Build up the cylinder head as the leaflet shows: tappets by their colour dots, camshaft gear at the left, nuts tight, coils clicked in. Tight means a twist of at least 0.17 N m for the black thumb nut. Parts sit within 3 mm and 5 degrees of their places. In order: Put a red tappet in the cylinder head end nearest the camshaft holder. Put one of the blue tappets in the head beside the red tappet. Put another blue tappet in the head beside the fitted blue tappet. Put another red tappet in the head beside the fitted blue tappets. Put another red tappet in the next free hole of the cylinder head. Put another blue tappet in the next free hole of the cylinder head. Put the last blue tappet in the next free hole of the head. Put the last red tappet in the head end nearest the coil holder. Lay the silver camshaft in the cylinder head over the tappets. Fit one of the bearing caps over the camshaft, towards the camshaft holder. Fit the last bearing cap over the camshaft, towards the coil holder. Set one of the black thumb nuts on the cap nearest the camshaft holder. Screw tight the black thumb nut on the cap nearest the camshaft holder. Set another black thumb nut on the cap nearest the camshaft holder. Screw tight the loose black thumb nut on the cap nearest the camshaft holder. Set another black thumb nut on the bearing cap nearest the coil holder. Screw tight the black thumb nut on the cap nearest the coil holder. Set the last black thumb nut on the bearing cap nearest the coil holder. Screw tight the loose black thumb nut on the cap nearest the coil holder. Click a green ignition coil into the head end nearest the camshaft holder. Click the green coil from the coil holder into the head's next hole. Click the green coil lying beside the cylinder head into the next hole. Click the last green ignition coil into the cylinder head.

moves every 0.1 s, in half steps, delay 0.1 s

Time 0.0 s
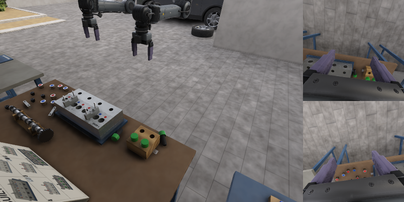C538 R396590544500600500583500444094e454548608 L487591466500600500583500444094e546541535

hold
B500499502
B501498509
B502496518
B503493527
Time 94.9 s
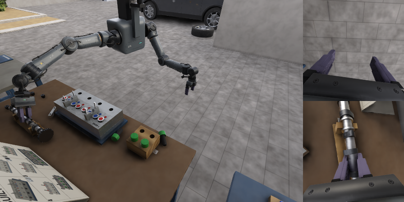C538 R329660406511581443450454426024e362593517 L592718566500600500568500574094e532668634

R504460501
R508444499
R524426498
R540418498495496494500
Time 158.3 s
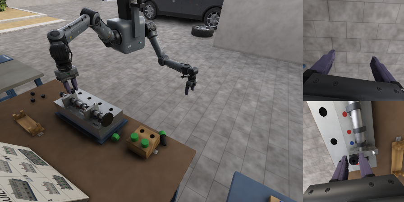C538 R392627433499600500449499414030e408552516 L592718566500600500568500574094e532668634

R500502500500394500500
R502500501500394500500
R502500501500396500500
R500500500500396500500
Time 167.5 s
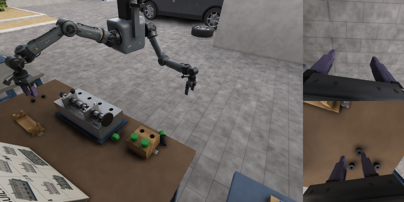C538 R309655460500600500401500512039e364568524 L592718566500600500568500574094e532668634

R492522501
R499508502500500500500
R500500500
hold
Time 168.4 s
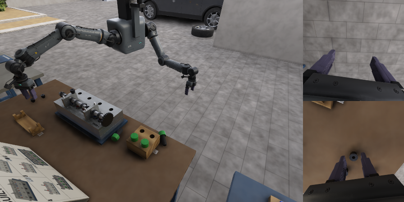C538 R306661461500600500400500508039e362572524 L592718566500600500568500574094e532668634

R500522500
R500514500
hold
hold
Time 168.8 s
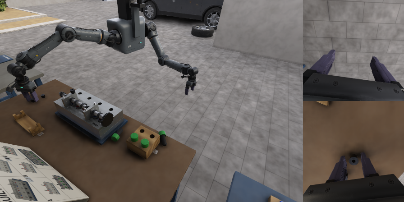C538 R306665461500600500400500508039e361575523 L592718566500600500568500574094e532668634

R500498500500500500461
hold
hold
hold
hold
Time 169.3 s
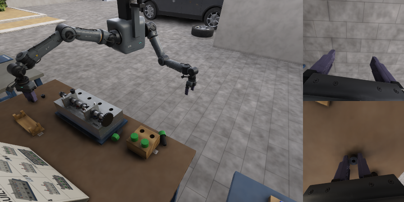C538 R306665461500600500400500508022e361575523 L592718566500600500568500574094e532668634

hold
R500498500
R500488500
R500478500
R498474499
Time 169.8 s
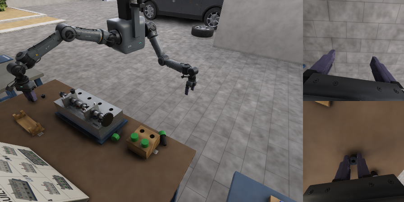C538 R306663461500600500400500508021e361574523 L592718566500600500568500574094e532668634

R500478500
R500486500
hold
hold
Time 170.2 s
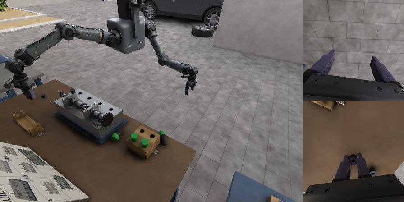C538 R306659461500600500400500508021e362572524 L592718566500600500568500574094e532668634

hold
B501500500
B509501500
B523503500
B538506500
B548507500
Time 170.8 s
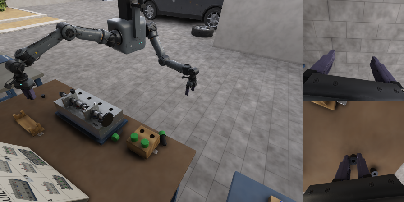C538 R308659459500600500400500508021e365572521 L594719564500600500568500574094e536668632

B552508500
B549507500
B539506500
B525503500
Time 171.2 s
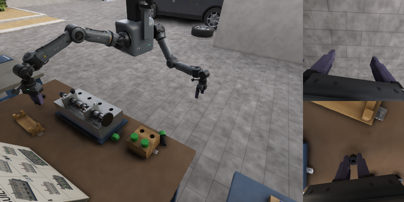C538 R329660445500600500400500508021e384572509 L615718551500600500568500574094e554668619

hold
hold
hold
hold
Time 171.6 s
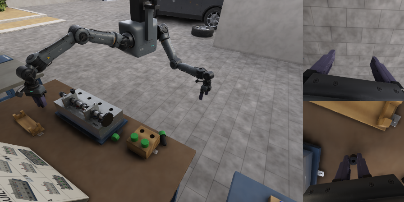C538 R334659441500600500400500508021e389572505 L619718547500600500568500574094e560668615

hold
hold
hold
hold
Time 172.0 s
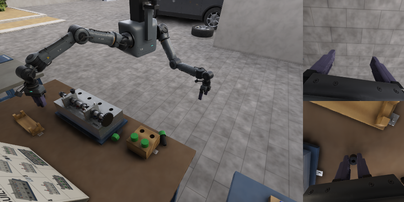C538 R333659442500600500400500508021e389572505 L619718547500600500568500574094e559668616

hold
hold
R518482493
R534462486
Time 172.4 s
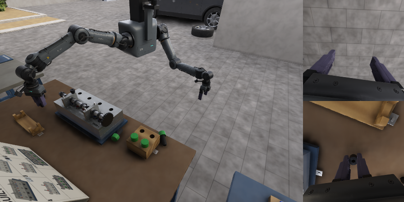C538 R333659442500600500400500508021e389572505 L619718547500600500568500574094e559668616

R550444478
R562434475
R569426472
R572426472
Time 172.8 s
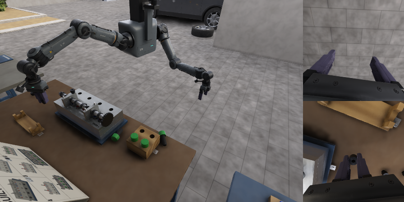C538 R343648438500600500400500508021e396563505 L619718547500600500568500574094e559668616

R572426472
R573428471
R578434467
R584444466
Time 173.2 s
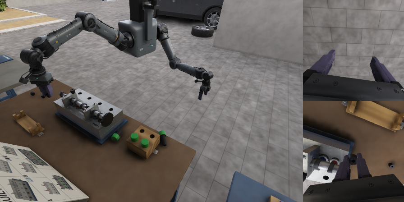C538 R360632431500600500400500508021e405553506 L619718547500600500568500574094e559668616

R587460466
R583474468
R564490473
R542502482
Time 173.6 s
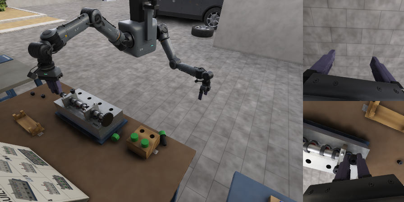C538 R378622424500600500400500508021e414549505 L619718547500600500568500574094e559668616

R520504493
hold
R500500500
hold
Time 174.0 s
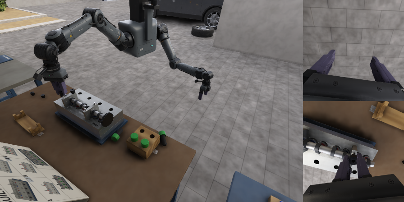C538 R384623422500600500400500508021e417548504 L619718547500600500568500574094e559668616

R500502500
R499508502
R499514502
R499518502
R500518500
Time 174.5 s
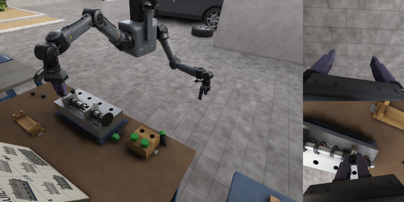C538 R384624422500600500400500508021e416549504 L619718547500600500568500574094e559668616

R500512500
hold
hold
R500504500500544500500
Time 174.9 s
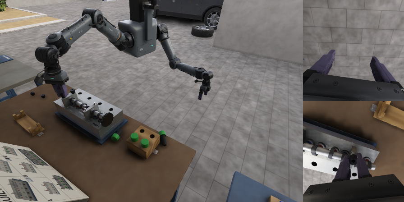C538 R384626422500600500400500508021e416549504 L619718547500600500568500574094e559668616

R500504500500588500500
R500504500500604500500
R500504500500606500500
R500504500500606500500
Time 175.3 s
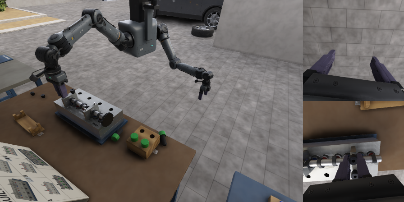C538 R384626422500600500417500556021e415550504 L619718547500600500568500574094e559668616

R500504500500606500500
R500504500500606500500
R500504500500606500500
R499504502500606500500
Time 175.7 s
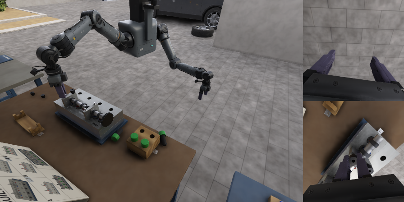C538 R384627422500600500483500599021e414552503 L619718547500600500568500574094e559668616

R499504502500608500500
R499504502500608500500
R499504502500606500500
R499504502500606500500
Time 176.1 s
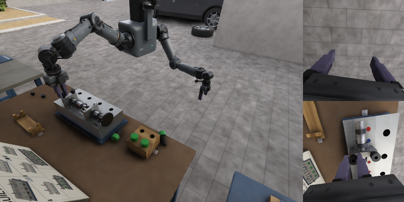C538 R384627422500600500559500581021e413556500 L619718547500600500568500574094e559668616

R500504503500606500500
R500504503500606500500e500522487
R500504503500606500500e499516492
R500504503500606500500e499510494
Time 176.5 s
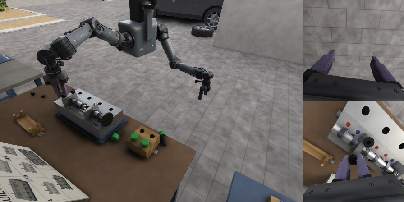C538 R384627421500600500599500514021e413561497 L619718547500600500568500574094e559668616

R500504503500608500500e497506498
R500504503500608500500
R500504503500606500510e502510494
R502504501500606500509
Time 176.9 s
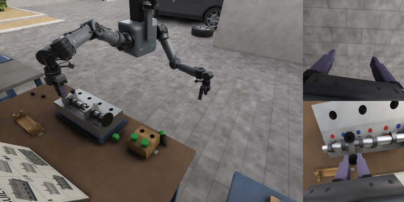C538 R384627422500600500579500438021e414564495 L619718547500600500568500574094e559668616

R502504501500598500500
R502504501500562500500
hold
hold
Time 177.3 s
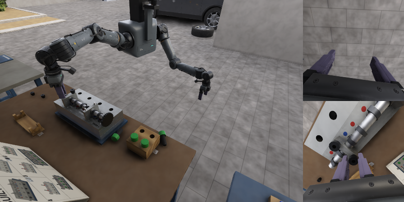C538 R384627422500600500525500403030e415567492 L619718547500600500568500574094e559668616

hold
hold
hold
hold
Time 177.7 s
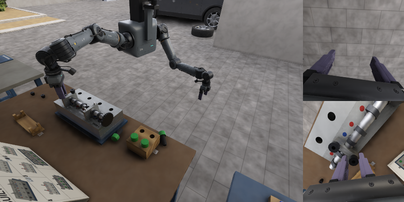C538 R384627422500600500524500403030e415567492 L619718547500600500568500574094e559668616

R500500500500456500500
R500500500500410500500
R500500500500396500500
R500500500500396500500
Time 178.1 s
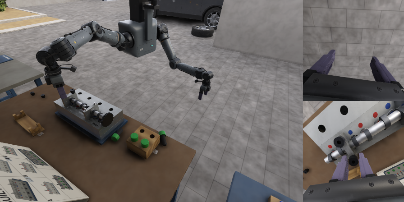C538 R384627422500600500563500422030e414565494 L619718547500600500568500574094e559668616

R500498500500394500500
R500500500500394500500
R500500500500396500500
R500500500500396500500
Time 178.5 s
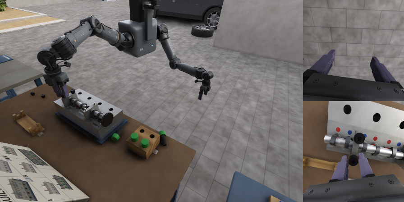C538 R384627422500600500600500492030e413559498 L619718547500600500568500574094e559668616

R500500500500394500500
R500500500500394500500
R500500500500396500500
R500498500498396499500
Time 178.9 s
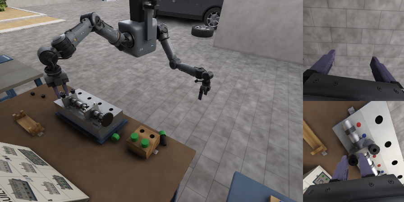C538 R384627422500600501575500567030e413554501 L619718547500600500568500574094e559668616

R500500500498396499500
R500500500500396500500
R500500500500394500500
R498500499500394500500
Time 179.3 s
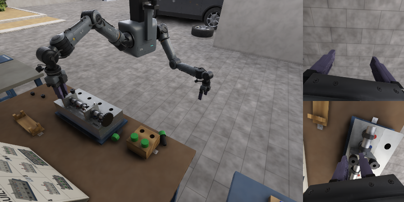C538 R384627422500600501503499600030e414551503 L619718547500600500568500574094e559668616

R500500500499396502500
R500500500500396500500
R500500500500394500500
R500500500498394499500
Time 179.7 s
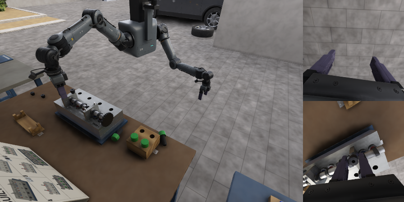C538 R384627422500600501430499571030e416550503 L619718547500600500568500574094e559668616

R500498500498396499500
R500500500500396500500
R500500500500396500500e504516485
R500500500500394500500
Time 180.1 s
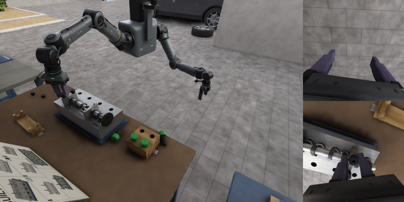C538 R384627422500600500400500498030e417550503 L619718547500600500568500574094e559668616

R500500500500394500500
R501500498501396498500
R500502500501396498500
R500500500500394500500
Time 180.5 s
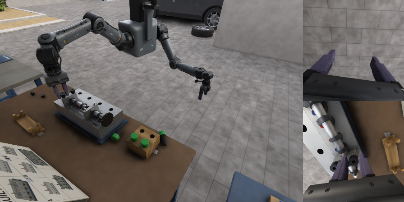C538 R384627422500600500433500426030e417554499 L619718547500600500568500574094e559668616

R500500500500394500500
R500500500500396500500
R499502502500396500500
R502500501501396498500e486520495
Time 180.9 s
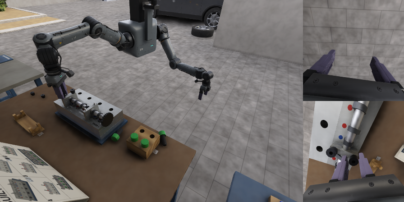C538 R384627422500600500508500400030e415560496 L619718547500600500568500574094e559668616

R500500500503396500500e488510499
R500500500500402500500e497502500
R500502500500440500500
R500500500500480500500
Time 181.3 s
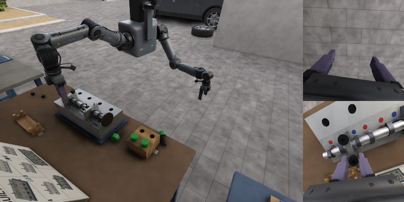C538 R384627422500600500573500431030e413562496 L619718547500600500568500574094e559668616

R500500500
R500500500500500500482
hold
hold
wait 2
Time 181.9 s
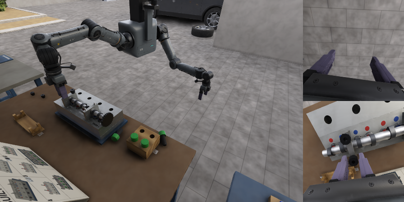C538 R384627422500600500575500434030e413563496 L619718547500600500568500574094e559668616

hold
R500500500500508500500
R500500500500546500500
R500500500500586500500
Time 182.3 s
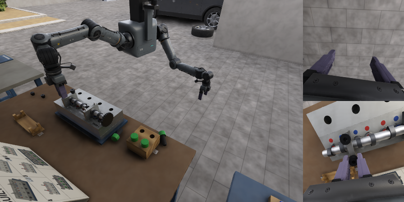C538 R384627422500600500574500432022e413563496 L619718547500600500568500574094e559668616

R500500500500602500500
R500500500500604500500
R500500500500606500500
R500500500500606500500
